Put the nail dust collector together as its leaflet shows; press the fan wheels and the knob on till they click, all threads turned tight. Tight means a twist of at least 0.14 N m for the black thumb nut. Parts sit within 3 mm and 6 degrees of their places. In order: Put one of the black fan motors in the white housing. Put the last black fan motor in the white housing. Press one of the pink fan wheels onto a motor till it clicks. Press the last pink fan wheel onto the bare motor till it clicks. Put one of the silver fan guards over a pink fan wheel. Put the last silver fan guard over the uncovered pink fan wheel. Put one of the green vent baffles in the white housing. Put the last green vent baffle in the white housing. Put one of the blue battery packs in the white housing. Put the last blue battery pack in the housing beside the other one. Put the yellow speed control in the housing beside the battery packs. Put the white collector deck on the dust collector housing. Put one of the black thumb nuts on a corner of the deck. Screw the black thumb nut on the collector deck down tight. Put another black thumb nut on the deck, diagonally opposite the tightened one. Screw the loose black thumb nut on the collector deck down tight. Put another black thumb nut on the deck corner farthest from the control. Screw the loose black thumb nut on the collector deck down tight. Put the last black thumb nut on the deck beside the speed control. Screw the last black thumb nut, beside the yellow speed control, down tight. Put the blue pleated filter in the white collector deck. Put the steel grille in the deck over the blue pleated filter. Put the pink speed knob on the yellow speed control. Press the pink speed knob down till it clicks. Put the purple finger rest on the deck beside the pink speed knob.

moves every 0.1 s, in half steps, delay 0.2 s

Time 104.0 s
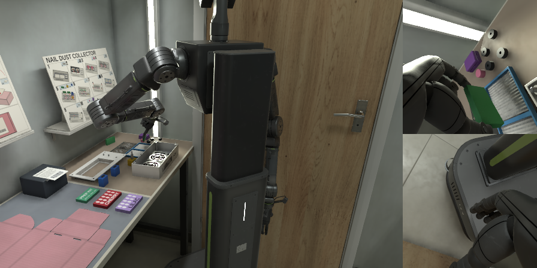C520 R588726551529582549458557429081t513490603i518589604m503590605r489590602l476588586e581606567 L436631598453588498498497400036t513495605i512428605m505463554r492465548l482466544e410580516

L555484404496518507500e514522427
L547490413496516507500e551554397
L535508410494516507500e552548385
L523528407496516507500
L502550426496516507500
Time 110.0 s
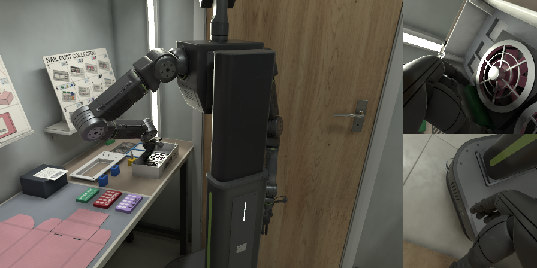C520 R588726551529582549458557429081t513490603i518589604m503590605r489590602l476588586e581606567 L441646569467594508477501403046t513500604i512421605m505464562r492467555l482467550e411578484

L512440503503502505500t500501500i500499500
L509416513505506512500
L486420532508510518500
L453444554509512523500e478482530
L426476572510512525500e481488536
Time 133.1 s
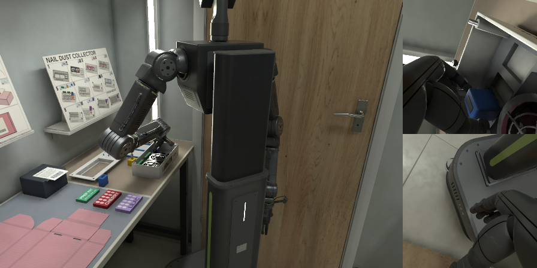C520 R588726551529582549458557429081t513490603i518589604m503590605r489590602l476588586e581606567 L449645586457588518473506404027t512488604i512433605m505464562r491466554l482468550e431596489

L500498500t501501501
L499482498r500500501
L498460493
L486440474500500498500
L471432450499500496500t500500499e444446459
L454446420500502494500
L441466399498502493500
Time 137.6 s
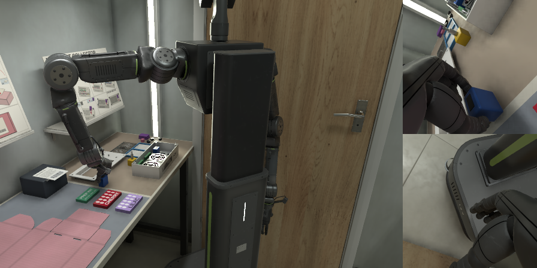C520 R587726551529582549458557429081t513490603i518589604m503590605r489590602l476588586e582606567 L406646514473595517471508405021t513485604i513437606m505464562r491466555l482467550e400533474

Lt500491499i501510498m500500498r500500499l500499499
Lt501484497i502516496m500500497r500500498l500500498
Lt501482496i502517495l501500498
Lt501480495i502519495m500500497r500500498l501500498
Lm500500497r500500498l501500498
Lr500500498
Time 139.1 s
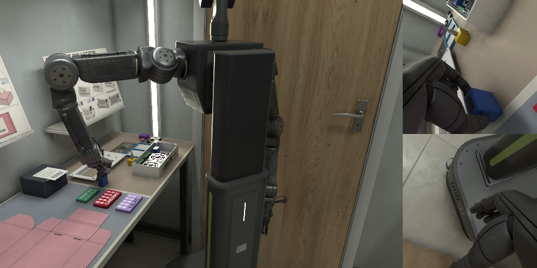C520 R587726551529582549458557429081t513490603i518589604m503590605r489590602l476588586e582606567 L406646515473595517471508405019t512483604i512440605m505463553r492465549l482467544e400533474

Lr500499499l500499499
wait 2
L510478500
L520458503
L537436517503500503500
L552426538505500503500e485444552
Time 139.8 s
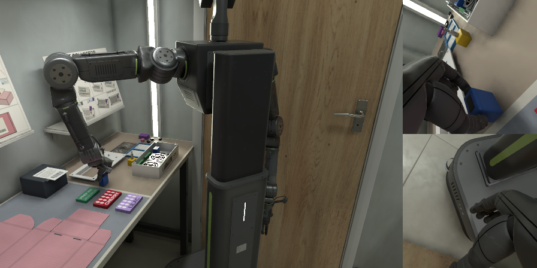C520 R587726551529582549458557429081t513490603i518589604m503590605r489590602l476588586e582606567 L407643515473595517471508405019t512483604i512440605m505463553r492464547l482465543e399530476

L566432564505498505500e490464539
L574444583505498505500
L578460598507498504500
L579472604509500504500
L580478609509500504500
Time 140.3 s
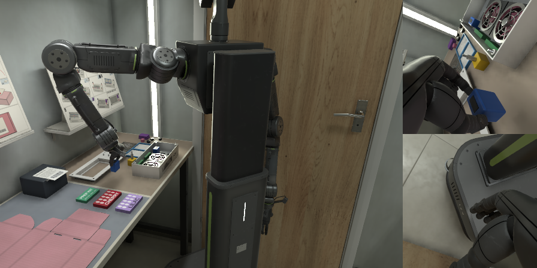C520 R588726551529582549458557429081t513490603i518589604m503590605r489590602l476588586e581606567 L420630528469593519472510405019t513483604i512440605m505463553r492464547l482465543e397525482

L578478608507498506500
L578476610509498504500
L579476613510500502500
L582476616510500502500
L584478618510502502500
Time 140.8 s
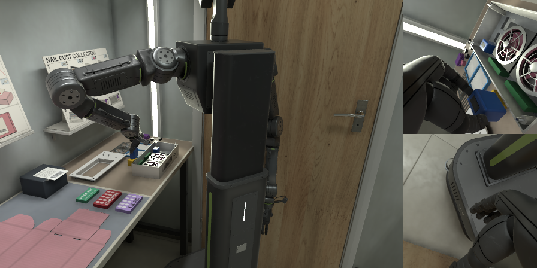C520 R587726551529582549458557429081t513490603i518589604m503590605r489590602l476588586e582606567 L435626550465591523474514405019t513483604i512440605m505463553r492464547l482465543e409552463

L584482618509502504500
L582490616509502504500
L577514606509500504500e577630587
L567538593507500504500
L549562568508500502500
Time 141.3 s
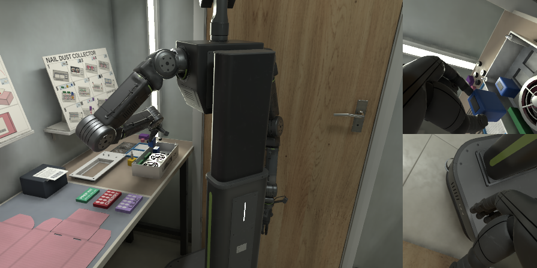C520 R588726551529582549458557429081t513490603i518589604m503590605r489590602l476588586e582606567 L451624574462588528473518405019t513483604i512440605m505463553r492464547l482465543e424586474

L531572543506500501500
L516568520
L509558506
L504536501
L502518499
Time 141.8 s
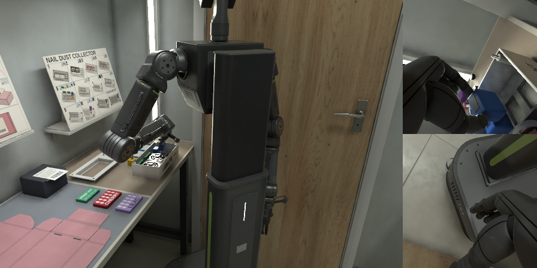C520 R588726551529582549458557429081t513490603i518589604m503590605r489590602l476588586e582606567 L457637583461587531473521406019t513483604i512440605m505463553r492464547l482465543e435596481

hold
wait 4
L498500500
hold
hold
L499500498
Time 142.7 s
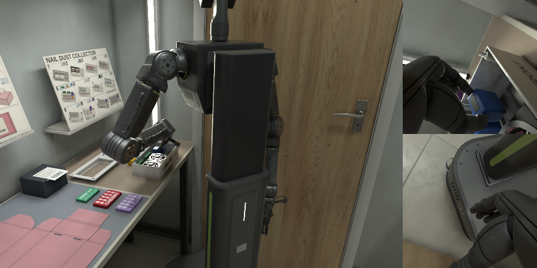C520 R588726551529582549458557429081t513490603i518589604m503590605r489590602l476588586e582606567 L457639583461587531473521406019t513483604i512440605m505463553r492464547l482465543e436597481

hold
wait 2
L500500500501500502500
L500504498506506508500
L501510496513512514500
L501512494515514516500
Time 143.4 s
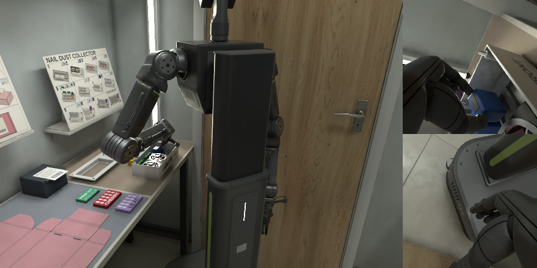C520 R588726551529582549458557429081t513490603i518589604m503590605r489590602l476588586e582606567 L457639583460586532473522406019t513483604i512440605m505463553r492464547l482465543e436597480

L501512496
L503510497
L505506497
L503504497
L501504494
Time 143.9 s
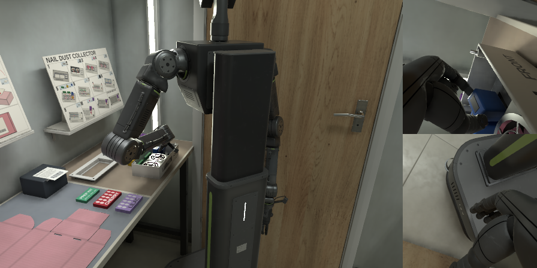C520 R588726551529582549458557429081t513490603i518589604m503590605r489590602l476588586e582606567 L457641583456581540465526410019t512482604i512440605m505463553r492464547l482465543e437596478

L499504496497500497500
L496504501491500494500
L493506504484500488500
L489508510479500484500
L487510509477500484500
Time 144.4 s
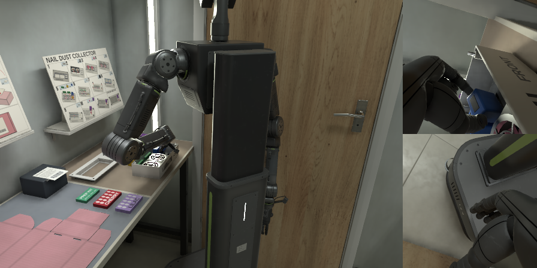C520 R588726551529582549458557429081t513490603i518589604m503590605r489590602l476588586e582606567 L458642582458582538465524410018t512482604i512439606m505463553r492464547l482465543e436596479

L500500498505500503500t503483496
hold
hold
L500502498505500503500
hold
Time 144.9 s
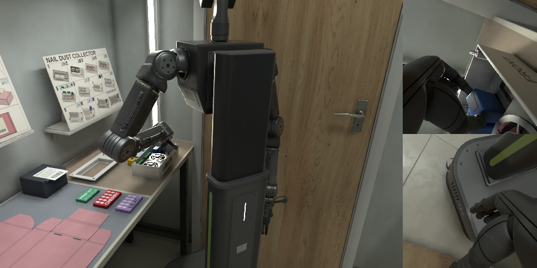C520 R588726551529582549458557429081t513490603i518589604m503590605r489590602l476588586e582606567 L458642583460584536465522409018t512482604i512439606m505463553r492464547l482465543e435596479

L498500500
L498498500501500502500
L496492501503500503500
L496488501505500503500
L496484501507500504500
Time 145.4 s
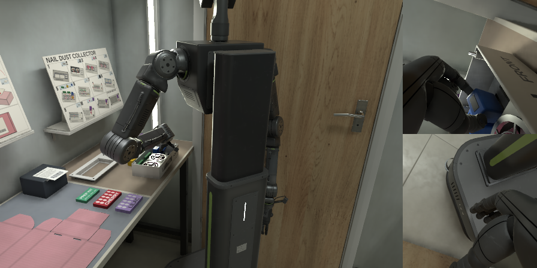C520 R588726551529582549458557429081t513490603i518589604m503590605r489590602l476588586e582606567 L458641582459583537465523409018t512482604i512439606m505463553r492464547l482465543e436596479

L498486501507500504500
hold
hold
L500498500
hold
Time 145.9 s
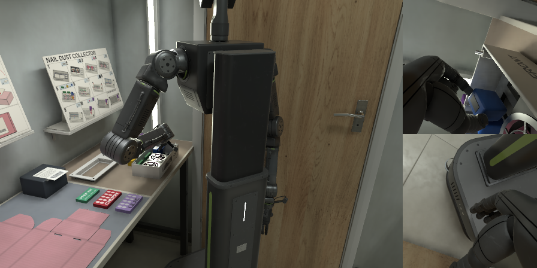C520 R588726551529582549458557429081t513490603i518589604m503590605r489590602l476588586e582606567 L457639583457580541464526410018t513482604i512439606m505463553r492464547l482465543e436596478

hold
L500496500496496501500
L502492500489492501500
L502492500485492500500
L502500499490494500500
L502508499
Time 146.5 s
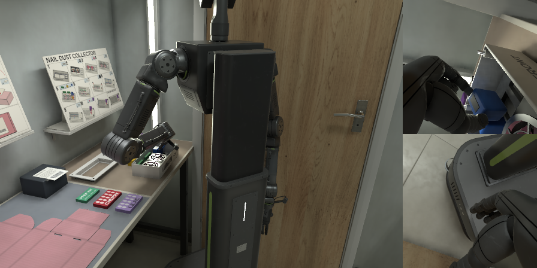C520 R588726551529582549458557429081t513490603i518589604m503590605r489590602l476588586e582606567 L457638583455582536467522408018t513482604i512439606m505463553r492464547l482465543e437597479

L500512498
L500512500
L500510498
L502506499
L505502495
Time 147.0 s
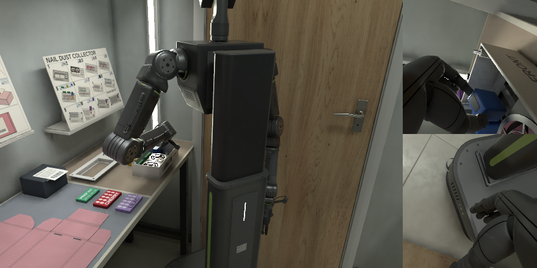C520 R588726551529582549458557429081t513490603i518589604m503590605r489590602l476588586e582606567 L457640583455583533469520407018t513482604i512439606m505463553r492464547l482465543e437597480

L505500495
L501502494498500500500t500482495
L496504499491500494500
L493504504486500490500
L494504509481500487500
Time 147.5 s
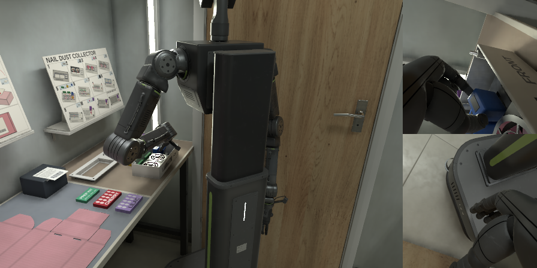C520 R588726551529582549458557429081t513490603i518589604m503590605r489590602l476588586e582606567 L458641582456584532469519407018t513482604i512439606m505463553r492464547l482465543e437597480

L493506511479500486500
L491508510481500487500
L489508510483500487500
L501498496505500503500
hold
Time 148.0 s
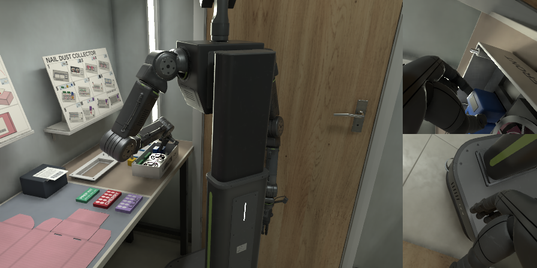C520 R588726551529582549458557429081t513490603i518589604m503590605r489590602l476588586e582606567 L457642584464591521470510405018t512481604i512439606m505463553r492464547l482465543e432597486

hold
hold
hold
hold
L500494498505500503500
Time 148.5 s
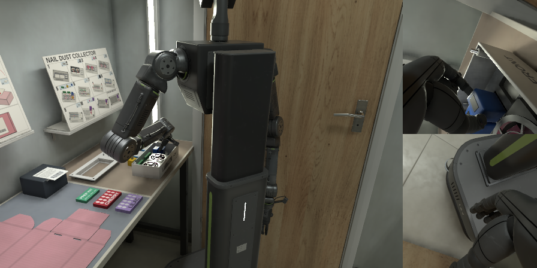C520 R588726551529582549458557429081t513490603i518589604m503590605r489590602l476588586e582606567 L457641583461589525470513406018t512482604i512439606m505463553r492464547l482465543e434597484

L501486496513500507500
L501482496516502510500
L503480497516502510500
L501486496512500509500
L500492498
hold
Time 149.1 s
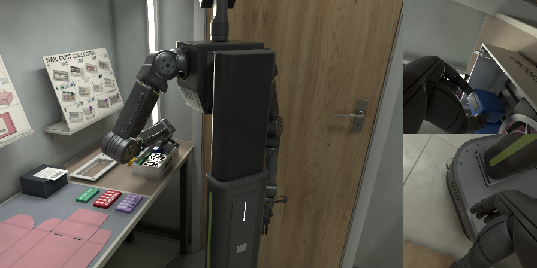C520 R588726551529582549458557429081t513490603i518589604m503590605r489590602l476588586e582606567 L457639583457584532468519407018t512482604i512439606m505463553r492464547l482465543e436597480

hold
hold
L500500500500500498500
L500504500499498496500
L500508500498496491500
L502512500499494489500
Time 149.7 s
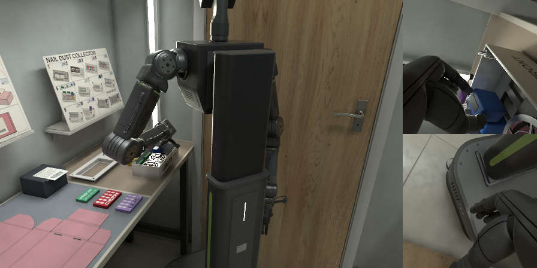C520 R588726551529582549458557429081t513490603i518589604m503590605r489590602l476588586e582606567 L457638583455583534469521407018t512482604i512439606m505463553r492464547l482465543e437597480

L502512500500494492500
L502510499
L503506497
L503504495
L503502495
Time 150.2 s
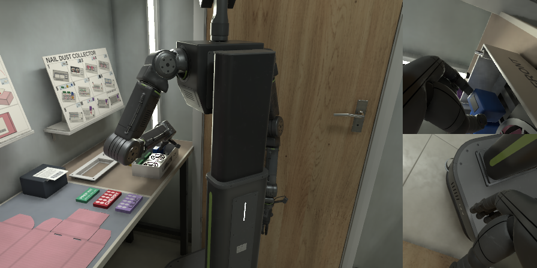C520 R588726551529582549458557429081t513490603i518589604m503590605r489590602l476588586e582606567 L457640583459585532473522406018t512482604i512439606m505463553r492464547l482465543e438598480

L501502494498500500500t502483496i503520494
L498502500493500496500
L495504503488500491500
L494504509483500487500
L491504510481500485500
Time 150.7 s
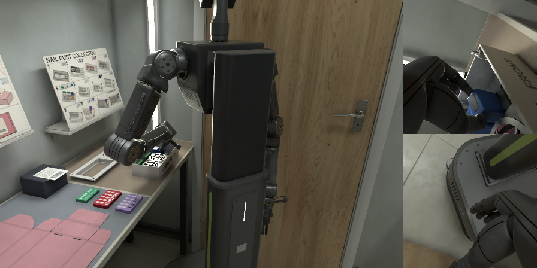C520 R588726551529582549458557429081t513490603i518589604m503590605r489590602l476588586e582606567 L458641582460586530473520406019t512483604i512440605m505463553r492464547l482465543e438597480

L493506511479500486500
L493506511481500487500
L494504509484500490500
L497504505490500491500
hold
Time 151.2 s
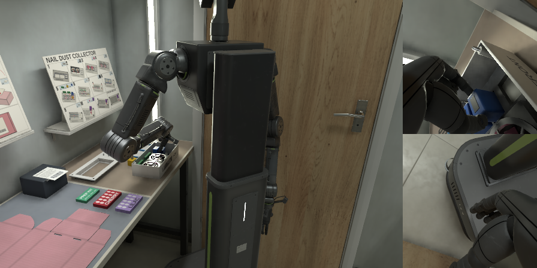C520 R588726551529582549458557429081t513490603i518589604m503590605r489590602l476588586e582606567 L456643584468593518475510404019t512483604i512440605m505463553r492464547l482465543e433597487

hold
hold
hold
L498502500t502489498i502511498
Lt500498500i500502500
Lt500501500i500499500
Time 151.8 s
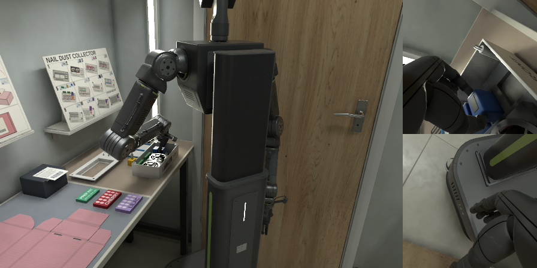C520 R588726551529582549458557429081t513490603i518589604m503590605r489590602l476588586e582606567 L456643584471595514475507403019t512483604i512440605m505463553r492464547l482465543e432597488

Lt500502500i500499500
Lt500502500i500499500
L500500500t500503500i500498500
Lt500505500i500495500m500501503r500500501l500500501
Lt501503500m500500505r500503503l500501503
Li500497500m500501506r500502505l501502504
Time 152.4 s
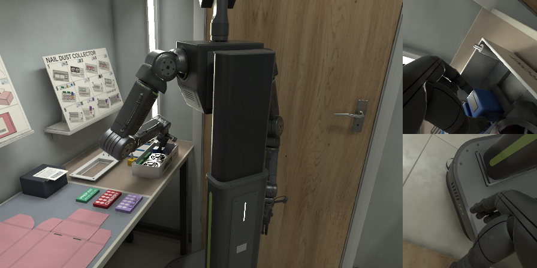C520 R588726551529582549458557429081t513490603i518589604m503590605r489590602l476588586e582606567 L456643584471595515475507403024t512486604i512436606m505463553r492464547l482465543e432597488

Lm500500505r500501503l501501504
Lm500500504r500500502l500500503
Lr500500502l500500502
Lm500500502
Lr500500502l500500501
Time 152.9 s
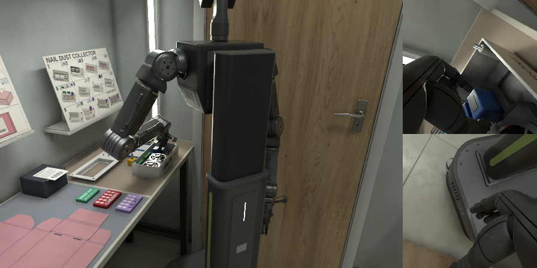C520 R588726551529582549458557429081t513490603i518589604m503590605r489590602l476588586e582606567 L456643585471595515475507403028t512489604i512433606m505464561r492466553l482467548e432597488

Lr500500502l500500501
hold
L500498498
L495484495499502498500r500500501
L484466488497504495500
L459454473497508489500
L433452454494510482500
L408462438492514475500
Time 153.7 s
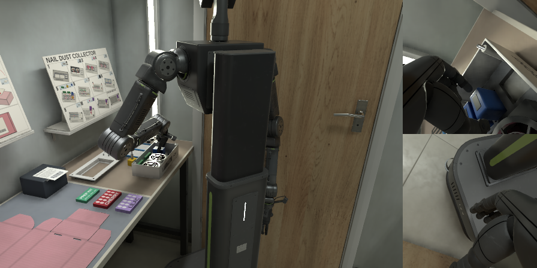C520 R588726551529582549458557429081t513490603i518589604m503590605r489590602l476588586e582606567 L455640583473595514474507404028t513489604i512433606m505464562r492467555l482467550e427594487

L397470427491514471500
L391478425491516469500
L391482425491514469500
L401484434494512474500
L415486446495508480500
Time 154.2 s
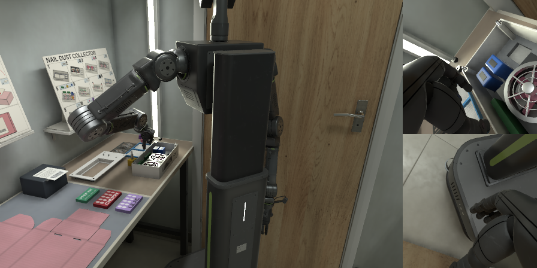C520 R587726551529582549458557429081t513490603i518589604m503590605r489590602l476588586e582606567 L437634570491599511465507407028t513489604i512433606m505464562r492467556l482467550e406565477

L440488466497504487500
L467494483
hold
hold
hold
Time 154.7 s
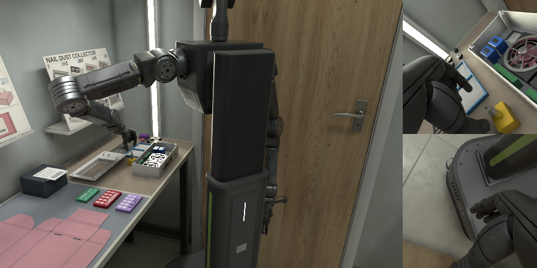C520 R587726551529582549458557429081t513490603i518589604m503590605r489590602l476588586e582606567 L423632561503600508461509408028t513489604i512433606m505464562r492467556l482467550e401551476

L502498499
L502504499t500501501i500499500
L502518499
L502536500t500501500
L502552500
L502558500
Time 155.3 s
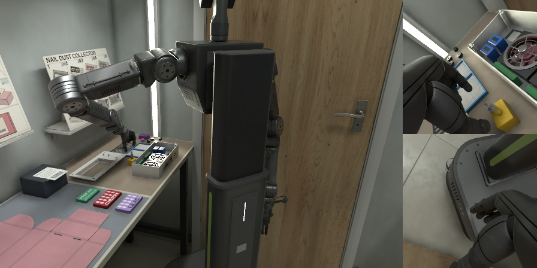C520 R588726551529582549458557429081t513490603i518589604m503590605r489590602l476588586e582606567 L423634561504600508461509408029t512490605i512432606m505464562r492467556l482467550e402553476

L502554499
L502546499
L502538499
L500526498
L500516500
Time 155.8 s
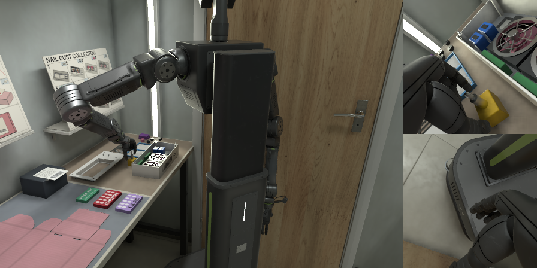C520 R587726551529582549458557429081t513490603i518589604m503590605r489590602l476588586e582606567 L423644561504600508461509408029t512490604i512432606m505464562r492467556l482467550e404560478

hold
hold
hold
Lt500498500i500501500
Lt500495500i500505500
Lt500495500
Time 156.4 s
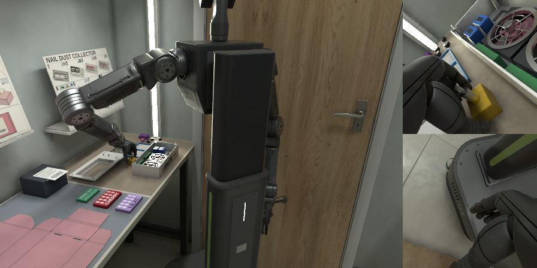C520 R587726551529582549458557429081t513490603i518589604m503590605r489590602l476588586e582606567 L423647561504600508461509408029t512490604i512432606m505464562r492467556l482467550e404562478

Lt500495500i500505500
Lt500496500i500506500
Lt500496500i500506500
Lt500499500i500503500
Lt500492499i501509498m500500499r500500499
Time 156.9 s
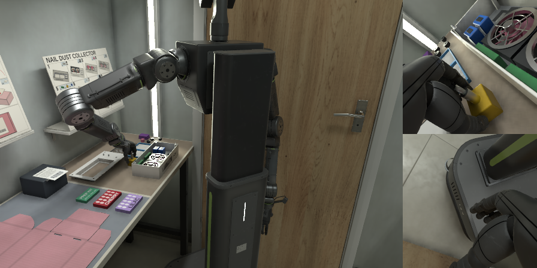C520 R587726551529582549458557429081t513490603i518589604m503590605r489590602l476588586e582606567 L423647561504600508461509408020t513484605i512438606m505464562r492467556l482467550e404562478

Lt501485497i502515496m500500497r500500497l500500498
Lt502481496i503518495l501500498
Lt502481495m500500497
Lt501480495i502518495m500500497r500500498l501499498
Lr500500498l500500498
L502498499m500500497r500500498l500500498
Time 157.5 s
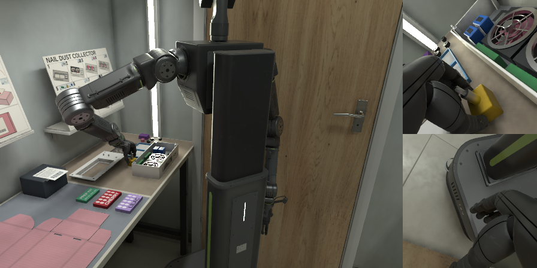C520 R587726551529582549458557429081t513490603i518589604m503590605r489590602l476588586e582606567 L423647561504600508461509408018t513483604i513440605m505464559r492467553l483467548e404562478

Lt502481495r500500498l500500498
hold
Lm500500498r500500498l500500498
hold
hold
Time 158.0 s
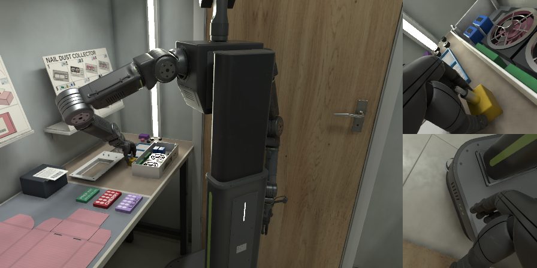C520 R587726551529582549458557429081t513490603i518589604m503590605r489590602l476588586e582606567 L423647561504600508461509408018t513483604i512440605m505464555r492467550l482466545e404562478

L502498500m500499499r500499499l500499499
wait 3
L502478500r499499499l500499500
L504454501
L513424505501496496500
L528406513504494493500
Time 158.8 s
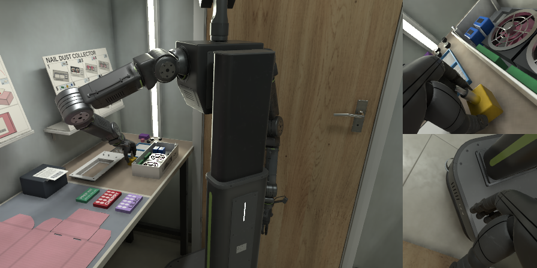C520 R587726551529582549458557429081t513490603i518589604m503590605r489590602l476588586e582606567 L423644561504600508461508408019t513483604i512440605m505463553r492465547l482465543e403560478

L553404526504492491500
L577416538505492489500
L599438550505490487500
L610460556505490487500
L617478560505490487500
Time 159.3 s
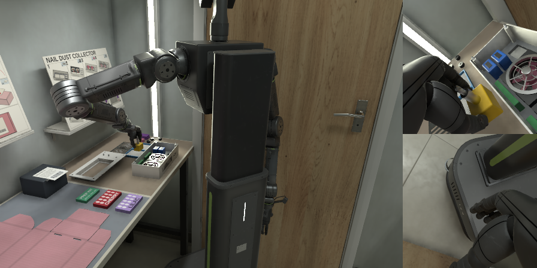C520 R588726551529582549458557429081t513490603i518589604m503590605r489590602l476588586e582606567 L435627567509599510466513407019t513483604i512440605m505463553r491465547l482465543e403557477

L617492560505490487500
L608516556505490487500
L593542548505490487500t500481495r500499500
L568564534505492489500
L545572519504494493500
